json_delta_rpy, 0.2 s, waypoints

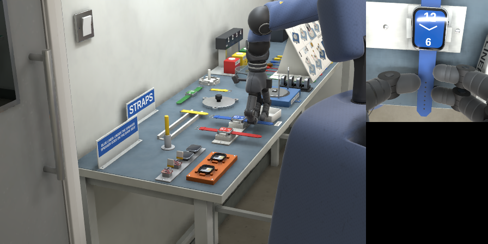R 701 -280 30, -2 3 -100, 48 -88 -3, 13, tips 0 -20 159, 15 16 160, -15 16 160. Base. Camera -744 993 768, 77 -52 -36, -57 -82 -3

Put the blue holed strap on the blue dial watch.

{"arm": {"position": {"x": -0.1, "y": 0.2, "z": 0.2}, "grip": 0.07}, "base": {"forward": 0.1, "left": 0.0, "turn_left": 0.0}}
